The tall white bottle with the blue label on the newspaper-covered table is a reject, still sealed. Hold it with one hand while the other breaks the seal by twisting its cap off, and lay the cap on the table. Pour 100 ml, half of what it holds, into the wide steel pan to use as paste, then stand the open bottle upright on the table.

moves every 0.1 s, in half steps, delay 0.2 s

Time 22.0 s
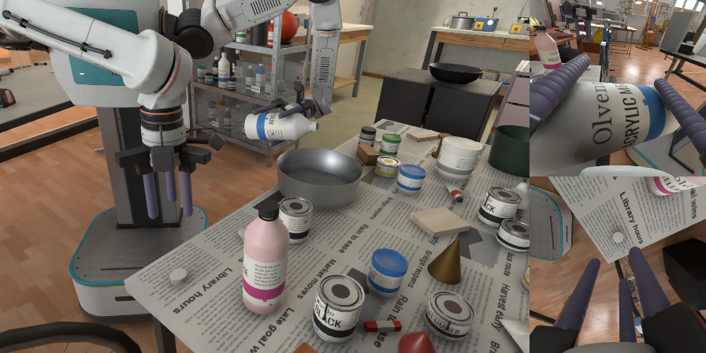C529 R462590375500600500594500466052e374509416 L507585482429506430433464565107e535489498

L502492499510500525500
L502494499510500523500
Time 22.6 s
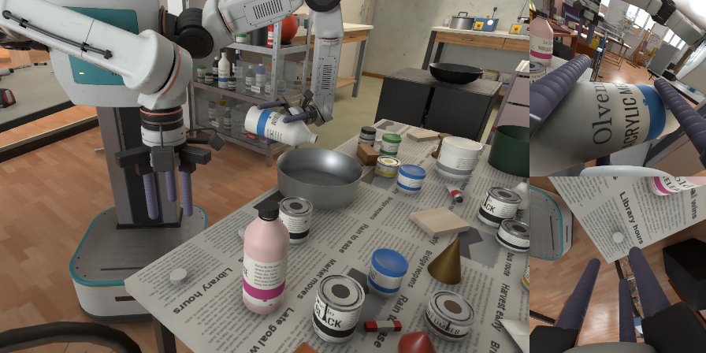C529 R462591375500600500594500466052e374509416 L508584482429495430446441560107e537494500

L498496501503500508500
L498496501504500505500
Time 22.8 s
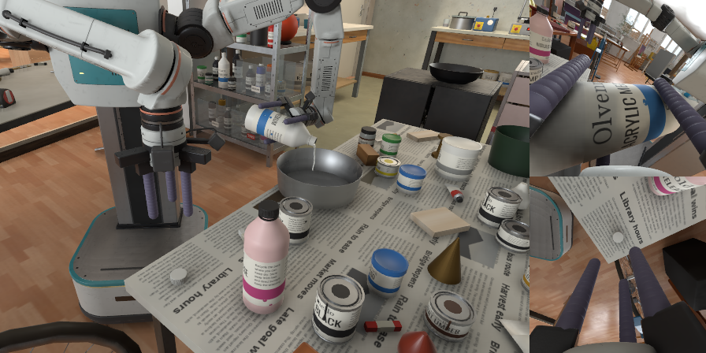C529 R462590375500600500594500466052e374509416 L508584482429492430450435558107e538495502

hold
hold
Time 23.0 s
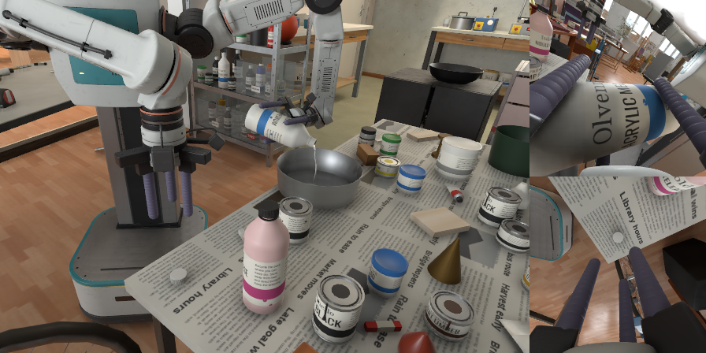C529 R462590375500600500594500466052e374509416 L509584481429491430452434557107e538495503

hold
hold
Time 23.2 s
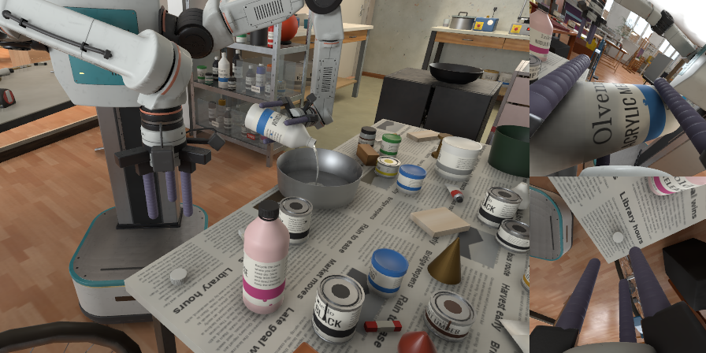C529 R462590375500600500594500466052e374509416 L509584481429491430453432556107e538495503

hold
hold
